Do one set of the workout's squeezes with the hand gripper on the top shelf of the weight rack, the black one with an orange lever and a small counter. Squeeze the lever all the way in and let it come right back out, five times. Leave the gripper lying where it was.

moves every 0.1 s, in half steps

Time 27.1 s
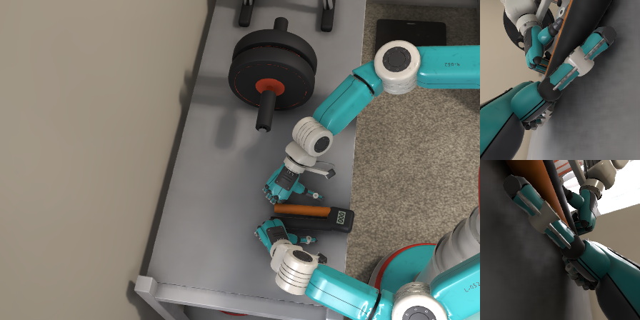C562 R495749356465594493455477414012t581503522i513525536m504526541r494525539l486524537e557703402 L491749337469593521517527405009t581495527i514476533m504476537r494476539l486476537e552719292

R511498528 L497500470
R511498526 L497500474
R509498520 L499500482
R507498518 L500500486
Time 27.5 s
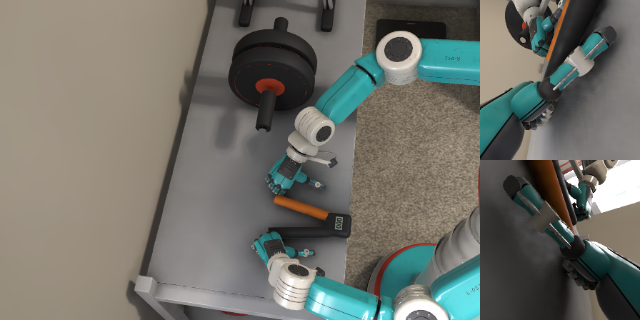C562 R497749362466594494455478414014t581503522i513528542m504526542r494525539l486524537e558703407 L490749331469593520517525405009t581495527i514476534m504475538r494476539l486476537e552718291

R506498506 L502498496
R504498494 L506496506
R503498482 L507496518
R501496474 L509498526
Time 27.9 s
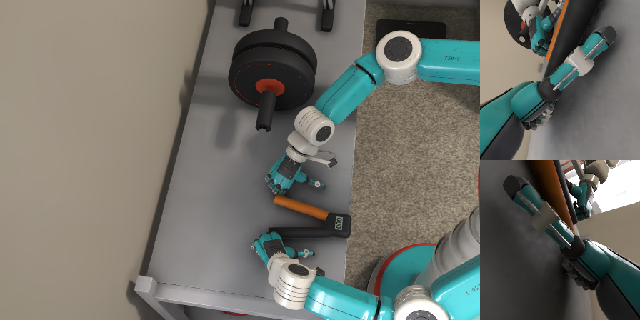C562 R496749361466594495454479414014t581503522i513528542m504526542r494525539l486524537e558702406 L490749332469593519517525405009t581495527i514476534m504475539r494476539l486476537e552718291

R499498470 L511498532
R499498466 L513500538
R501498466 L513500538e492496514
R501496468 L511500536
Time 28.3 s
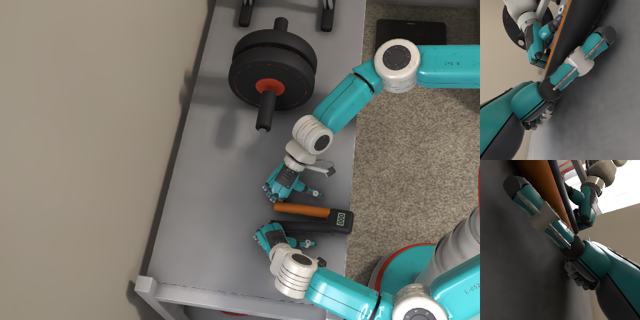C562 R495749356466594494454478414013t581503522i513526537m504526542r494525539l486524537e557703402 L491749336469593520517526405009t581495527i514476533m504475539r494476539l486476537e552718292

R501496472 L509500530
R503498478 L509500526
R503498482 L509502522i500500501
R503500482 L507504520i500500501
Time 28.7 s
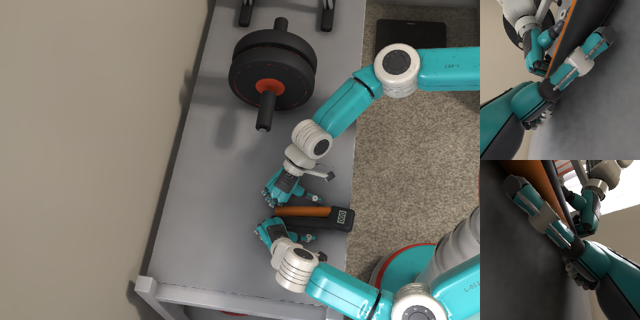C562 R495749354465594493455477414013t581503522i513525536m504526542r494525539l486524537e556704400 L491748339469593520517526405009t581495527i514476533m504475538r494476539l486476537e551718292

Li500500501
R504500486 Li500499500
Li500499500
Li500500501
Li500501500
R504500490 L506504516
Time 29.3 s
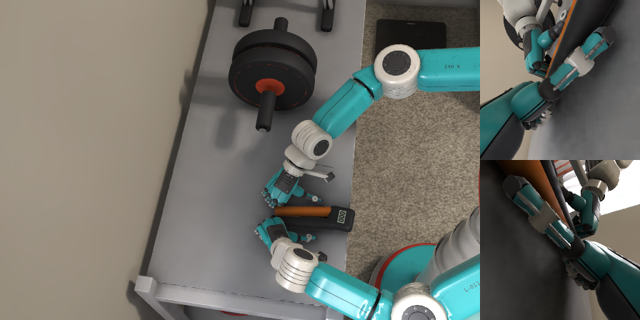C562 R495749354465593493455476414012t581503522i513525535m504526542r494525539l486524537e556704400 L491748339469593521517527405009t581495527i514476533m504475538r494476539l486476537e551718292

R506498494 L506504510
R508498506 L502504498
R511500518 L499504482
R513500526 L497502472
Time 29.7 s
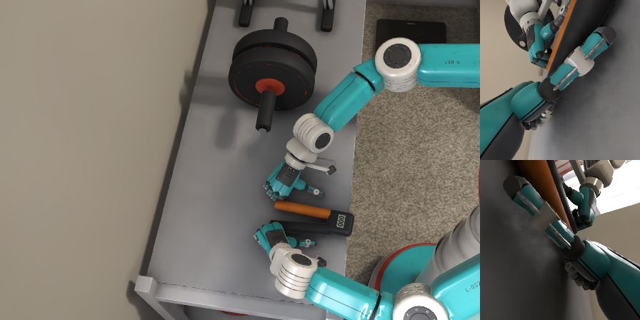C562 R496749358465594493455477414013t581503522i513526538m504526541r494525539l486524537e557704403 L491748335469593520517526405009t581495527i514476534m504475538r494476539l486476537e552718292

R511498526 L497504470
R509498522e502492512 L497504476
R508500516 L499502482
R506498510
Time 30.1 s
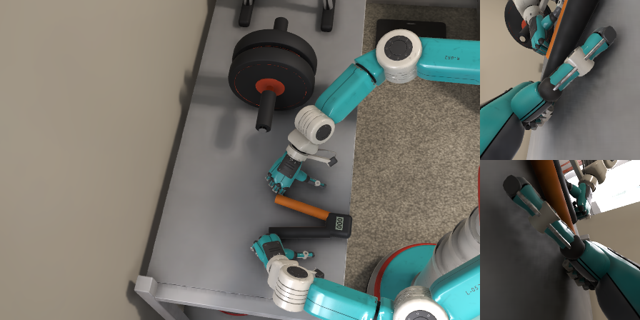C562 R497749363466594494455478414014t581503522i513528542m504526542r494525539l486524537e558702407 L489749330469593519517525405009t581495527i514476534m504475539r494476539l486476537e552717291

R506498500 L506496502
R504498490 L508498514
R501498478 L509500524
R499498472 L511498530
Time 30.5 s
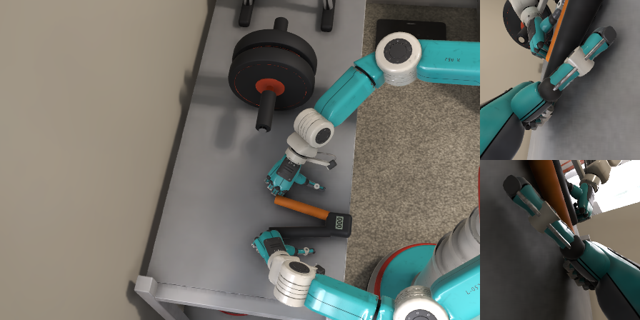C562 R496749360466594495454479414013t581503522i513527539m504526542r494525539l486524537e558702406 L490749333469593519517525405009t581495527i514476534m504475539r494476539l486476537e552718291

R501498466 L511498534
R501498464 L511500536
R501496466 L511500538
R501496470 L511500534
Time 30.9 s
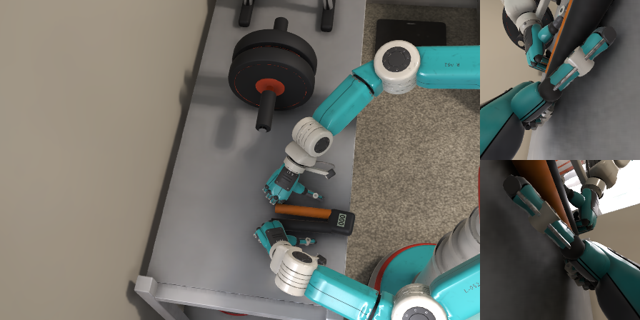C562 R495749355466594494455478414013t581503522i513525537m504526542r494525539l486524537e556703402 L491749337469593520517526405009t581495527i514476533m504475539r494476539l486476537e552718292

R501498476 L511500528
R503498480 L509502524
hold
R502500484 L505504518
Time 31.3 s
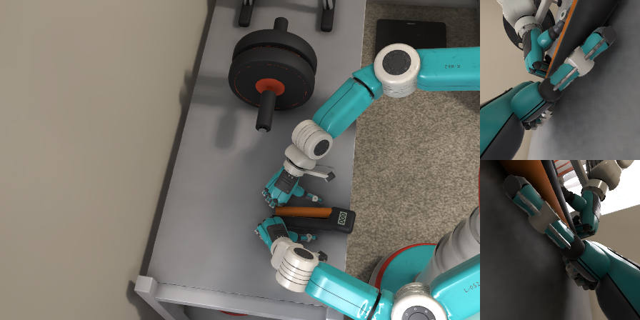C562 R495749354465594493455477414013t581503522i513525535m504526542r494525539l486524537e556703400 L492748339469593521517527405009t581495527i514476533m504475539r494476539l486476537e551718292

L505504518
hold
hold
R504500492 L506504512
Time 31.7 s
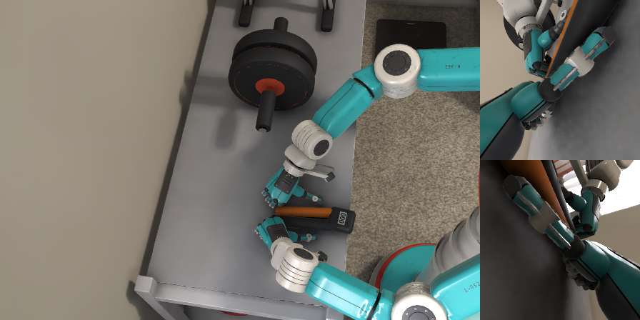C562 R495749354465593493455477414012t581503522i513525535m504526542r494525539l486524537e556704400 L492748339469593521517527405009t581495527i514476533m504475539r494476539l486476537e551719293

R506500500 L504504504
R510498514 L500504490
R511498524 L497504474
R511500526 L495504470
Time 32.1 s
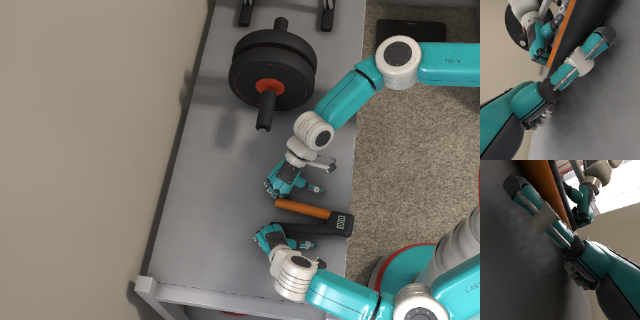C562 R496749360465594493455477414013t581503522i513526538m504526541r494525539l486524537e557703404 L491748334469593520517526405009t581495527i514476534m504475538r494476539l486476537e552718291

R511500524 L497504472
R509500518 L499504478
R506498514 L498500484
R506496504 L502496496
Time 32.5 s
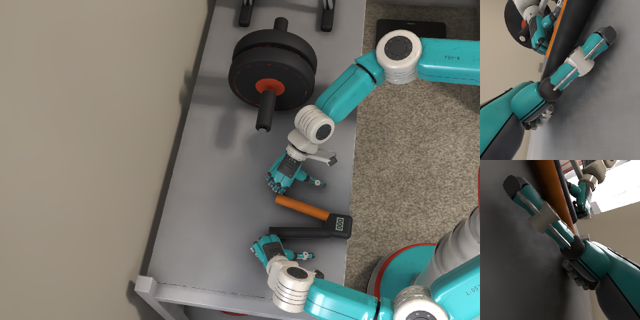C562 R497749363466594494455478414014t581503522i513528542m504526542r494525539l486524537e559703408 L489749330469593519517525405009t581495527i514476534m504475539r494476539l486476537e552718291

R506496494 L506496508
R502498484 L509498520
R501498476 L511498526
R499498470 L511498530
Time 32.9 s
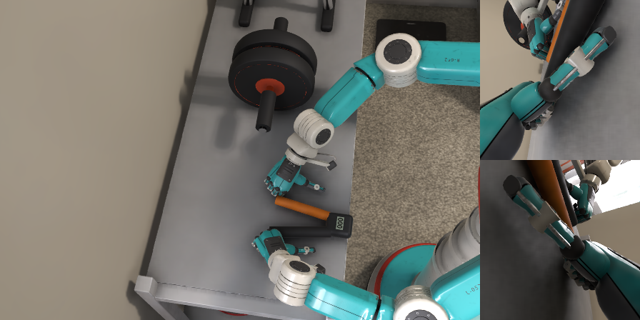C562 R496749360466594495454478414013t581503522i513526539m504526542r494525539l486524537e558703406 L490749333469593519517525405009t581495527i514476534m504475539r494476539l486476537e552718291

R499498464 L511500536
R501498464 L511500538
R501496468e489496464 L511500536
R503498474 L511500530
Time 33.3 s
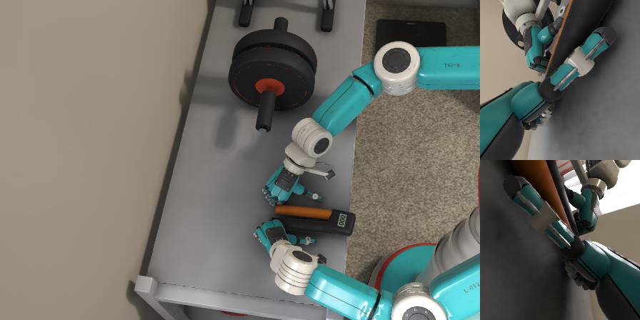C562 R495749355466594494455478414013t581503522i513525536m504526542r494525539l486524537e556703401 L491749338469593520517526405009t581495527i514476533m504475539r494476539l486476537e552719292

R503498478 L509500526
R503498482 L509500522
R502496484 L507502520
hold
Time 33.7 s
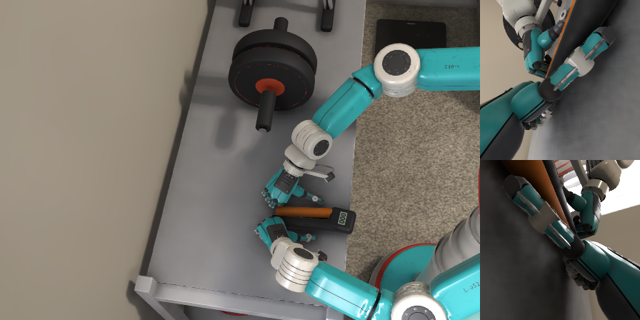C562 R495749354465593493455477414013t581503522i513525535m504526542r494525539l486524537e556703400 L491748339469593521517527405009t581495527i514477533m504475539r494476539l486476537e552719293

hold
hold
R502500486 L507504518
R502500484 L507504520
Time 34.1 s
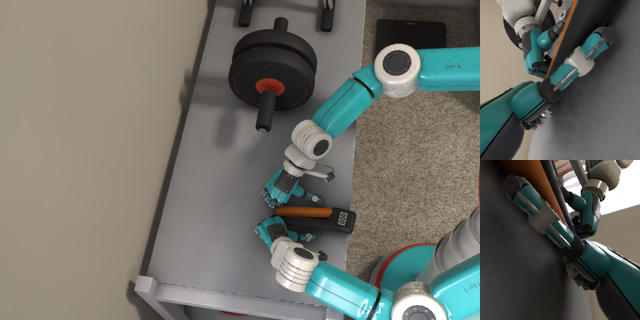C562 R495749354465594493455477414012t581503522i513525535m504526542r494525539l486524537e556703400 L492748339469593521517527405009t581495527i514477533m504475539r494476539l486476537e551719293

hold
hold
R504500490 L506504514
R506500498 L504504506
R510500514 L500504490
